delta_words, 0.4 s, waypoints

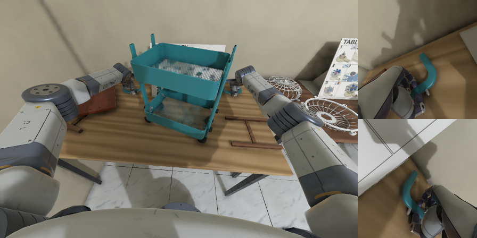R 365 496 656, 26 97 -1, 2 0 100, 7, tips 18 31 106, 18 62 108, 6 44 65, -10 41 58, -21 41 53. L -308 497 672, 0 100 0, 34 0 -94, 6, tips 18 -31 106, 18 -62 108, 6 -43 65, -10 -41 57, -21 -41 52. Base. Head 5 49. Camera 494, 0 76 65, 100 0 0

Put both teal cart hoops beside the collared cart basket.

R up 19 away 1 tipaway 0 close 3t500501499i501496499m500501500r499501499l500500499 L up 19 tipaway 0 close 6t500496498i501507497m500499498r499498499l500500499 B500500500 E500500
